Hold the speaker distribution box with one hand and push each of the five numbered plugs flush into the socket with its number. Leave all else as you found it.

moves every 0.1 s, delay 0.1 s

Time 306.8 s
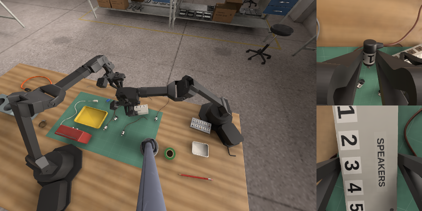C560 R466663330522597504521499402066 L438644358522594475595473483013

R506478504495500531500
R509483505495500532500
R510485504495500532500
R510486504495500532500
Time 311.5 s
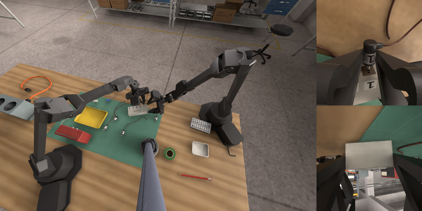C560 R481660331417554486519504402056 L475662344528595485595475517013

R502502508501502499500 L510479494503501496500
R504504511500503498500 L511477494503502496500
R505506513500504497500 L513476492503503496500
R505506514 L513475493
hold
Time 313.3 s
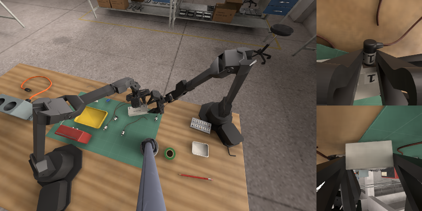C560 R481660331417554486519504402056 L475662341525596484596478517013

L539495443
R514515553 L537494446496512500500
R513516541499512494500 L531491460498510499500
R511516527500508494500 L522488477500506498500
R507512513500504496500 L511486495502503498500
R504507501500500498500 L501484509504500498500
R502502501500500499500 L502484509
R500498504500501500500 L504485506
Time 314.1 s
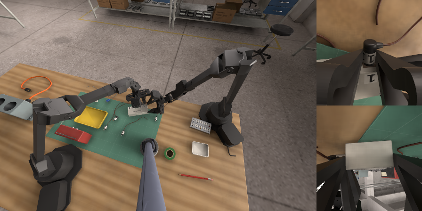C560 R481660331417554486520504402056 L475662341524596485596479517013

R500497504500501501500 L504485505503500498500
hold
hold
hold
L503488503502500498500
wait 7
L503488503502500498510
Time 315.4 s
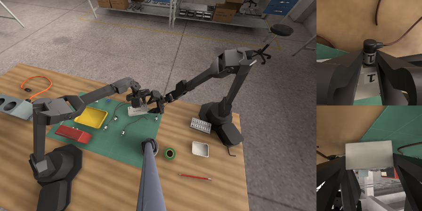C560 R481659332417554486520505402056 L475662341524596485596479517013

L503488503502500498505
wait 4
R499497503
L503482504503500497500
L503471506503500497513
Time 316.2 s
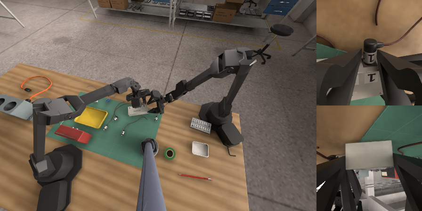C560 R481660332417554486519504402056 L475662341524596485596479517018

L497463504
L489455500503501496500
L476449493504503495500
L462448483504504494500
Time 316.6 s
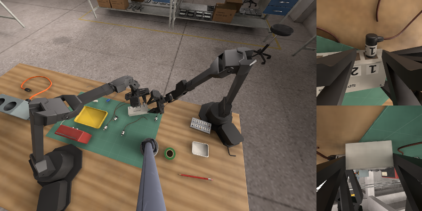C560 R481660332417554486519504402056 L472656340524596485597479515031

L451452473505505492500
L444457465506505491500
L439467460506504492500
L436477457506503492500
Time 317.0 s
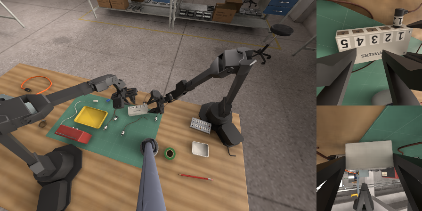C560 R481660332417554486519504402056 L457647331528595485596473508031

L434489456505502493500
L434499457505501494500
L436509457
L439517457503498497500
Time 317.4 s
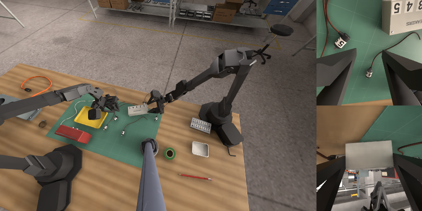C560 R481660332417554486519504402056 L436646317532594488595468503031

L448522461
L460524468501497498500
L475520479
L489512488502497499500
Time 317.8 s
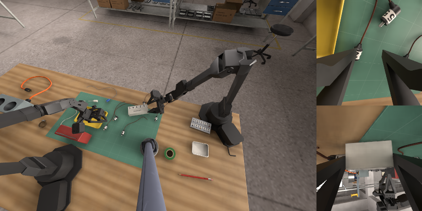C560 R481660332417554486519504402056 L419655304534594488594467504031

hold
hold
L502496501
hold
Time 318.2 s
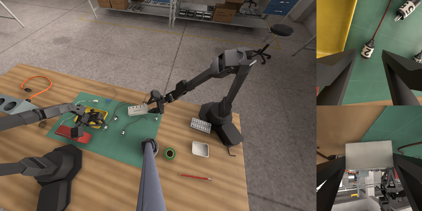C560 R481660332417554486519504402056 L417658302534594490594467506031

L502496501502500498496
L503499500501500498500
L504505500
L505511499500500499500
L506516498
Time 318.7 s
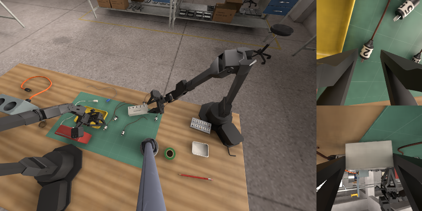C560 R481660332417554486519504402056 L418659302535593490594466506027

L506515498
L506512498
L505508499
hold
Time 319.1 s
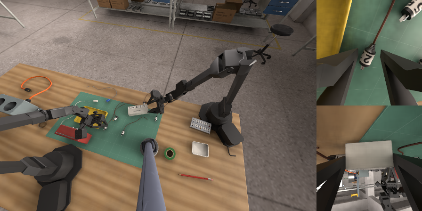C560 R481660332417554486519504402056 L419663301535593489594466506027

hold
L502501500500500499490
L502502500
L503503500500500499476
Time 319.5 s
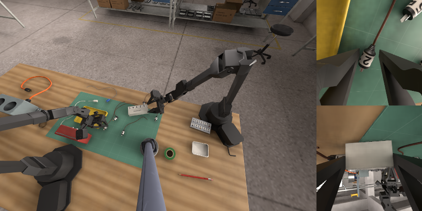C560 R481660332417554486519504402056 L420664301535593489594465506018

L503502500500500500500
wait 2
L502500499
L503494501501501500500
L505486504
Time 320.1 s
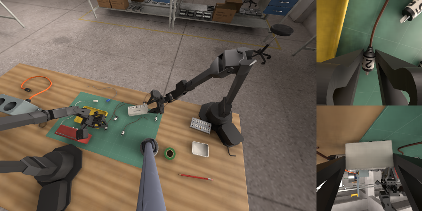C560 R481660332417554486519504402056 L420664302535593490594465506014

L509480508501503503500
L516474515500505506500
L526473526501507513500
L536476535502509520500
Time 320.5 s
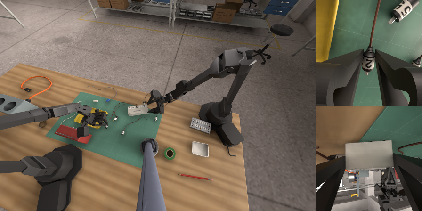C560 R481660332417554486519504402056 L422660303530594487595470505014

L545479544506508525500
L551479550509507526500
L555480553510504521500
L557483553509502514500
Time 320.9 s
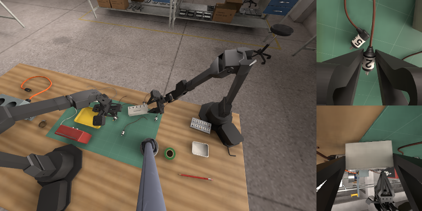C560 R481660332417554486519504402056 L436654316504599490600496498014

L557487552506499507500
L555491550504498503500
L551496547502495500500
L546500543502492499500
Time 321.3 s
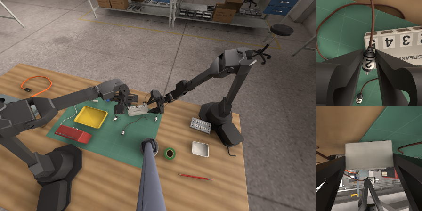C560 R481660332417554486519504402056 L453652332494600495600506499014

L540506538502489499500
L535510532501487499500
L527512524501489499500
L519512516501492499500
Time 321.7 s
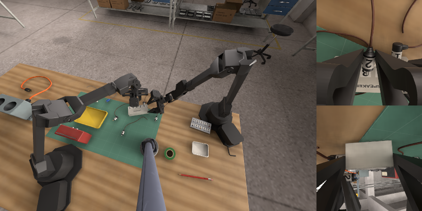C560 R481660332417554486519504402056 L465656344493600494599507512014

L511511508
L506511503501498499500
L504507500
L503504499
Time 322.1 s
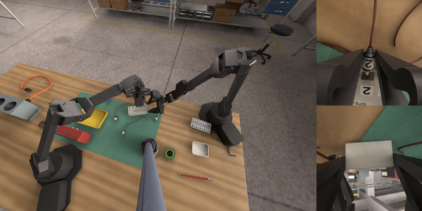C560 R481660332417554486519504402056 L468662346493600494598508517014

hold
hold
hold
hold
L504486500503498497500
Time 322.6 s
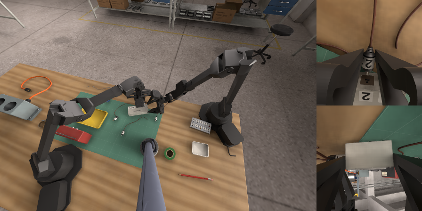C560 R481660332417554486519504402056 L468664346493600494598508517014

L505478499504496495500
L506475499505495493500
L507470498506496492500
R500499506500501500500 L508472497
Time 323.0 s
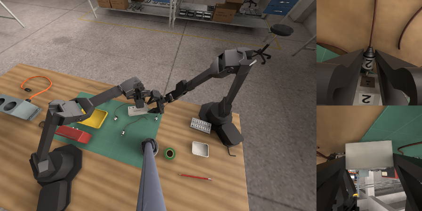C560 R481660332417554486519504402056 L468664345495600495598506521014

R502501509500502499500 L510476495
R503504512500503498500 L511477494503501496500
R505505514500504497500 L512475494503502496500
R505506514 L512473494
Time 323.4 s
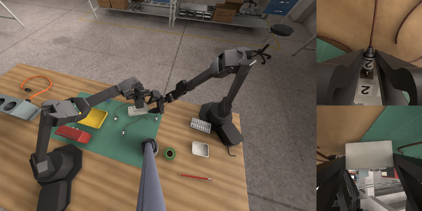C560 R481660332417554486520504402056 L468663344497600496597504523014

hold
R504505513 L511478495502502496500
R504504512500504498500 L510483496502502497500
L509485497
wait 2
R508509521500507496500 L518485483500504497500
R511514531500510494500 L527485469499506498500
R513514541499513494500 L536485453498509499500
R513514549499515494500 L543485441497511499500
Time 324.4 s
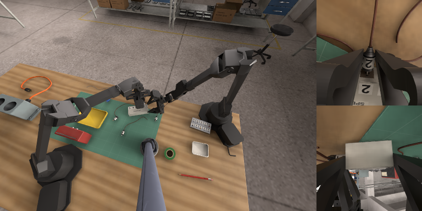C560 R481660332417555486519504402056 L468663344496600496597504523014

R514514550 L545485440497512499500
R514514551499516494500 L545486440497513499500
R515515550 L545490440496514499500
R516517549499515493500 L545493440496514499500
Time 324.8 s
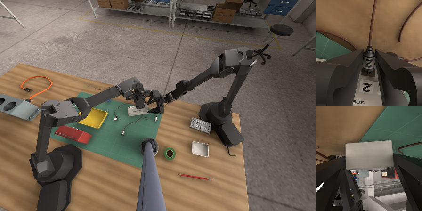C560 R481660332418555486519504402056 L467663343495600495597507525014

L545494440
R515517547 L543494443
R513516537499512494500 L535491457498511498500
R511514525499508494500 L524488474500508498500
R508509511500503496500 L512486490502504498500
R504504499500499498500 L503484502504502498500
R502500499500499500500
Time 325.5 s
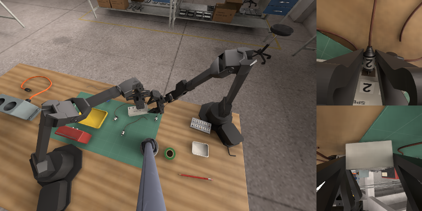C560 R481660332418555486519504402056 L467663343494600496597507525014

R499497503500500501500 L505484499503502498500
R499496503 L506484498
R499496504500501501500
hold
hold
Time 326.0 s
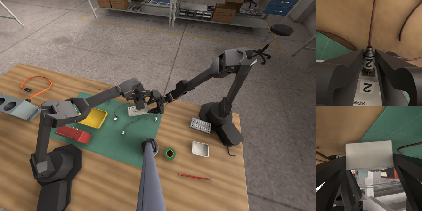C560 R482660332418555485520504402056 L468663343494600497597507524014

R504505519500506498500 L517484483500505498500
R509512533500511495500 L528483468499509497500
R511514542499514494500 L537484454498513498500
R512514549499516494500 L544484443497517498500
R512514550 L546484441497518498500
L546484441497519498500
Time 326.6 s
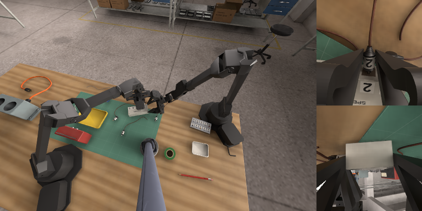C560 R482660332418555486520505402056 L467662343493600497597508523014

hold
L546486442
R514515550498516494500 L546490442496516498500
R515517550 L545494441
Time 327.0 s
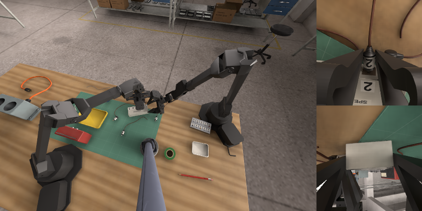C560 R481660331418555486520505402056 L467662342492600497597508521014

R515517549498516493500 L545495441
R515517548498515493500 L543495444496515498500
R514517539498512494500 L536492458498512498500
R512515528499508495500 L526490474500509498500
